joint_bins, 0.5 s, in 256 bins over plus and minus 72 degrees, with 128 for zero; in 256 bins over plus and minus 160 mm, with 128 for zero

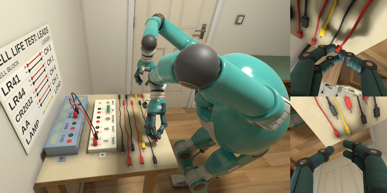R joints 144 80 -98 130 -72 90 -79, 397 -219 103, 0 -19 -98, 91 -41 8, 17, tips 0 -18 145, 12 17 147, -12 16 146. L joints 149 41 -110 118 -70 89 -57, 393 124 49, 2 53 -85, -87 -40 -27, 0, tips 0 7 144, 12 -13 147, -12 2 144. Torso joints 323. Base. Camera 553 550 526, -18 -82 -55, -98 16 8

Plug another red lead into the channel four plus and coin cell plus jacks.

129 81 111 118 124 148 155 35 128 128 128 128 128 128 128 128 128 127 165 136 150 117 98 133 1 128 127 127 128 128 128 128 128 127 128 128 128 128
